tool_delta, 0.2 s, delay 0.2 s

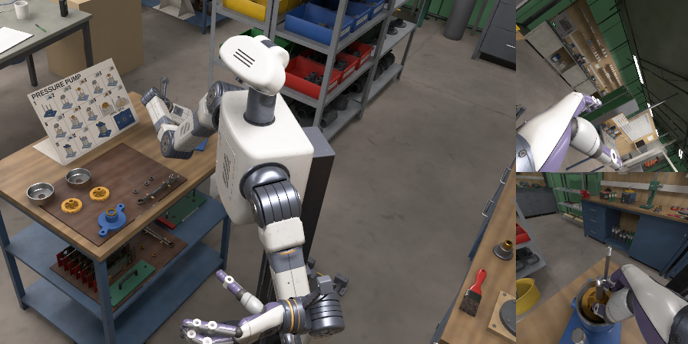R -176 1220 1782, 8 84 53, 98 2 -17, 6, tips 16 32 124, 16 61 125, 6 45 63, -10 43 56, -22 42 51. L -11 732 529, -90 -16 40, 41 -3 91, 96, tips 15 12 123, 21 -106 124, 4 -106 125, -13 -107 122, -28 -104 102. Base. Camera 1324, 7 63 77, 99 -11 0

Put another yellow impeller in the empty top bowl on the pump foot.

R500500500500500500498t500499500i500501500m500500500r500499500l500500500 L500500500 B500500500
